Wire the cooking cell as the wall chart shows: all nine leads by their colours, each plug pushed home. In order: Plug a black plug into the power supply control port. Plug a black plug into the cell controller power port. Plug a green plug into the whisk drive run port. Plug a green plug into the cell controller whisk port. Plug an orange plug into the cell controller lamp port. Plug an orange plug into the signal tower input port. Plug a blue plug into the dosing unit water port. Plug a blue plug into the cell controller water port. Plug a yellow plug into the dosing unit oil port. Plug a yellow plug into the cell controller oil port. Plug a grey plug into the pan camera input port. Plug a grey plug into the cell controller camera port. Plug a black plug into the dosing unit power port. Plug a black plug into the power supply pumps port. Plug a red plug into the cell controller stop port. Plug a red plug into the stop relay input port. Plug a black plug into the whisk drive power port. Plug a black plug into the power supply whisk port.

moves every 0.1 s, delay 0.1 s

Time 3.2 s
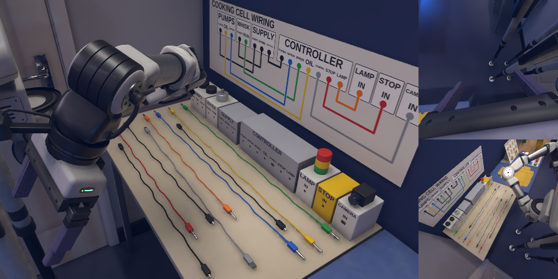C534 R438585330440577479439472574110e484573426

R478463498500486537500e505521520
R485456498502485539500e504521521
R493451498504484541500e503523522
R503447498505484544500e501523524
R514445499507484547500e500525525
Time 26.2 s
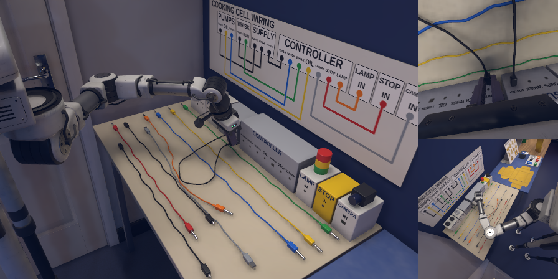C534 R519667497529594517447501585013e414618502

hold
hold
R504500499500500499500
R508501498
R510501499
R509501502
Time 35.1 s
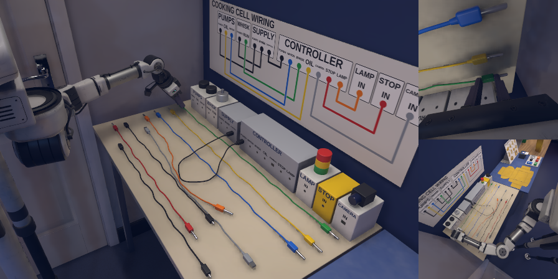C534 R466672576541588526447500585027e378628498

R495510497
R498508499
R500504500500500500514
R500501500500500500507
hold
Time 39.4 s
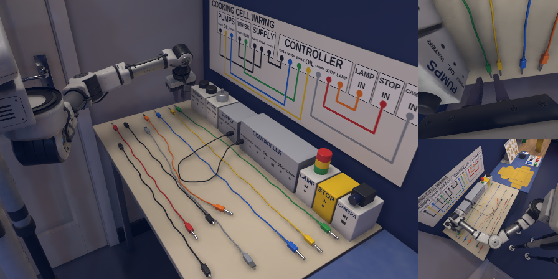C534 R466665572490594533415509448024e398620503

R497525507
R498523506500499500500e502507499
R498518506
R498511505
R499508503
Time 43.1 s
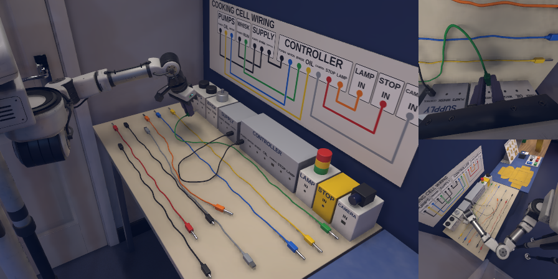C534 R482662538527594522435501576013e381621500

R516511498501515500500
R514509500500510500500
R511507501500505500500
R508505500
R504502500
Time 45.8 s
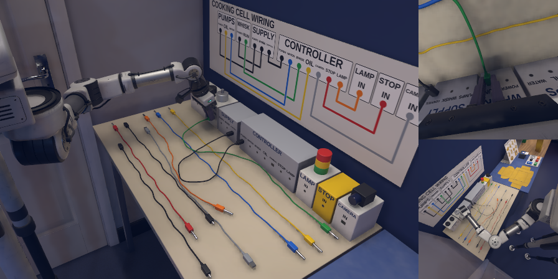C534 R500667541529594517448501585013e399622502

R503500502
R500500500502500497514
R499500500502500498511
hold
hold
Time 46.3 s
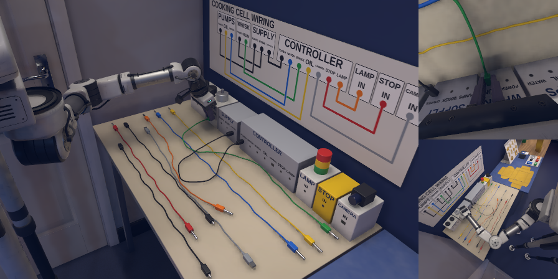C534 R500667541531593519448500585017e397623502

hold
hold
R499498499
R497489496e495492501
R494477490e491488501
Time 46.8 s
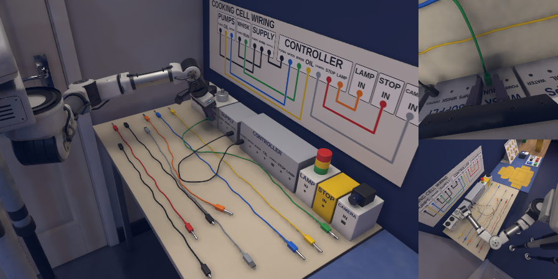C534 R500667540531593519448500585024e396622502

R495467480e491485501
R499464469e493483501
R508473460500500499500e500488501
R517485454500501499516e509494501
R524495451500501499500e519495502
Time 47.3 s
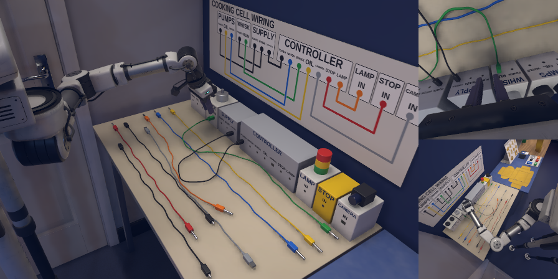C534 R500652526533593520448500585024e395616503

R527499450
R527500450500501499500
R527498451501501499500
R526500451501501499500e529495499
R526501451
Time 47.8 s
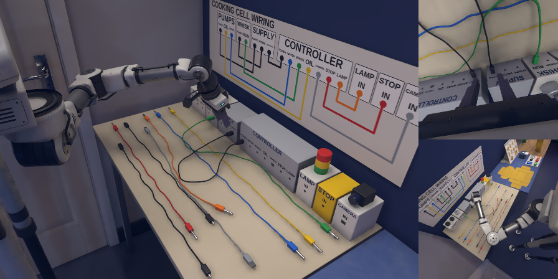C534 R514651500534592520449500586040e409614503

R526501451500501499500
R527501451e537498494
R527499451500501498500e538494492
R527499451
R526500451501501499500
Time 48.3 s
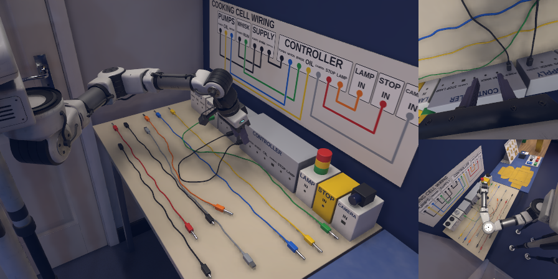C534 R528651474536591520450501587040e429612499

R526500451501501499500
R527499451e543495481
R527500451501500498500e542493479
R527500451e542493476
R526500451500501499500
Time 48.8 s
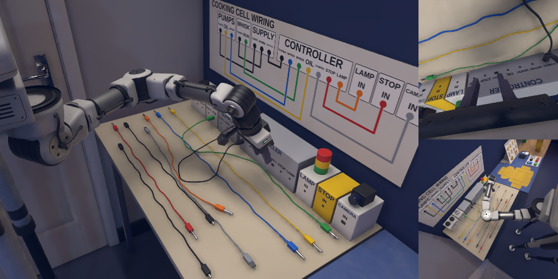C534 R542651449538590521451500587040e452610489

R527497451500501499500
R526499451501501498500e538496469
R527502451501501498500e536496466
R528504453e534498464
R531511457500501499500e532503461
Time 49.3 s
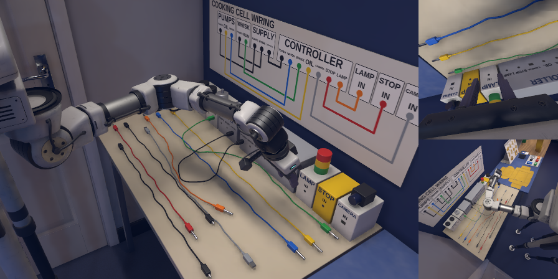C534 R556651423540589521452500588040e472609471

R532517462500501498500e528506463
R529521471
R523519480
R516514489500501499500
R510509494
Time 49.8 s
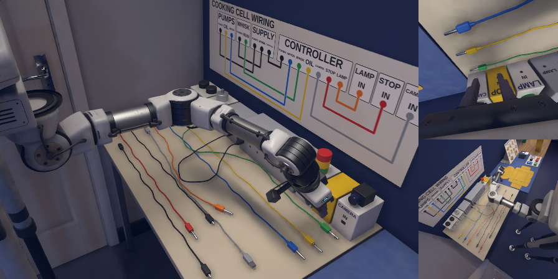C534 R570660407541589521453501588040e482613456

R505505498
R502502498
hold
hold
hold
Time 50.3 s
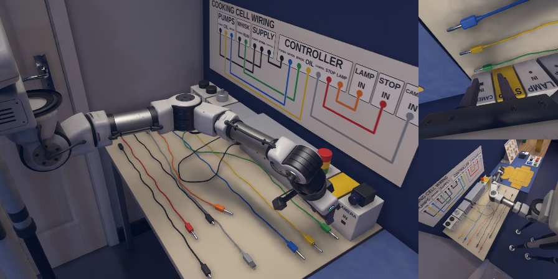C534 R572662406541589521453501588040e483613455

R502508501500498500500
R505516501500496500500
R507523502500495500500
R508525503500495500500
R508522503
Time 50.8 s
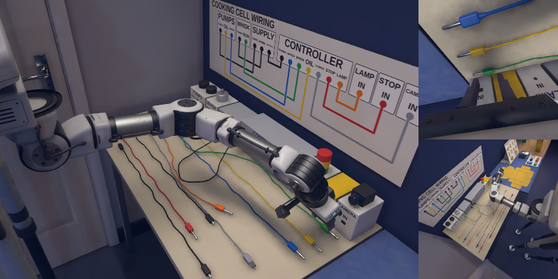C534 R575670407540589524448501585040e484618452

R508517503
R505512503e500502499
R503508502
R502503501500500499500
hold
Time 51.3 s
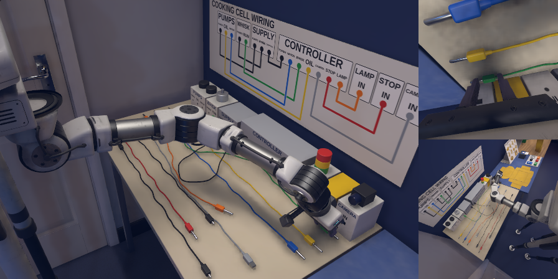C534 R578676408540589524447501585040e484620450

hold
R500500500500500500479
hold
hold
hold
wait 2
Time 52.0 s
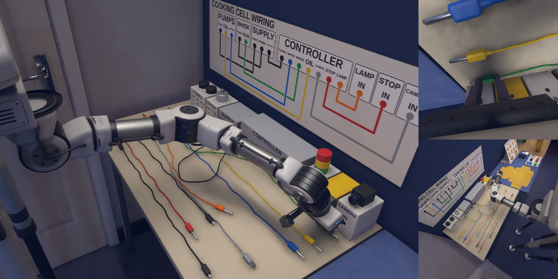C534 R578676408540588524447501585027e484620450

R499499500
R497494498
R493489496
R486490492
R481496489
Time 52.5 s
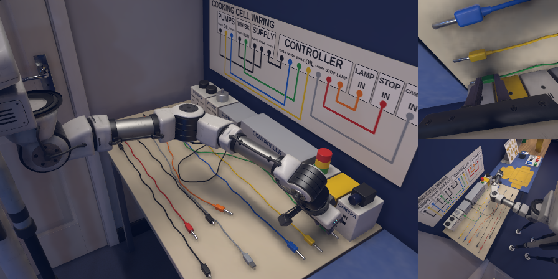C534 R574673406540588524447501585027e484619452

R484504490
R491509494
R497509498
R499506500500500500514
R500503500500500500507
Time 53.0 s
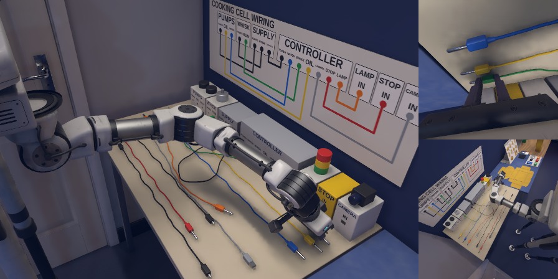C534 R570676404540588524447501585027e483621453

hold
hold
R499499500
R497493498500502501500
R495488497500505501500e499491504
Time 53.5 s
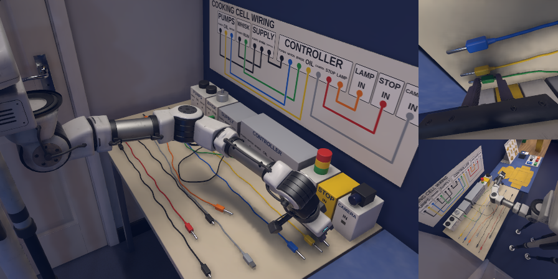C534 R569675403540589523448501585034e483621453

R496488497500511501500e497490508
R497492499501516501500
R498495499501519502500
R499494499501519503490
R499494499501519503500
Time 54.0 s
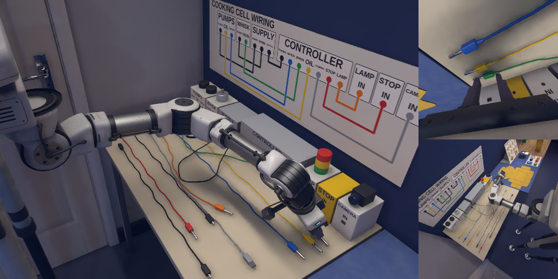C534 R568671402543589513473498596034e480618458

R499495500501519502500
R499495501501519502500e493494512
R499495501501520502500
R499494502501520502500
R499494502501519502500
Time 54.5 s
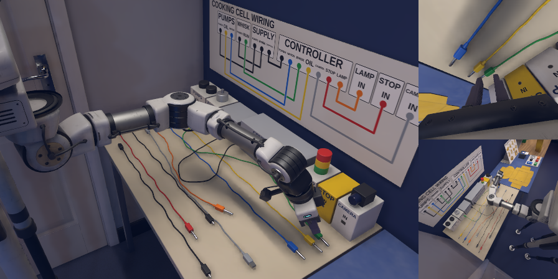C534 R567668403542591500508496600024e477616464

R500496502501519501500
R500496502501519501500
R500496503502519501500e497495505
R500496504502519501500
R500496504502519501500
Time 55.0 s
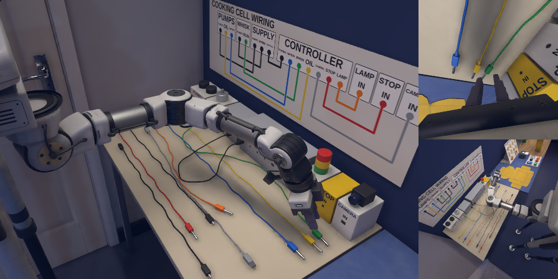C534 R567665404539591489542493591024e475615467

R500496504502520501500
R500497503502520501500
R500497504502519501500
R500497504502519500500
R500497504502519500500e499497501
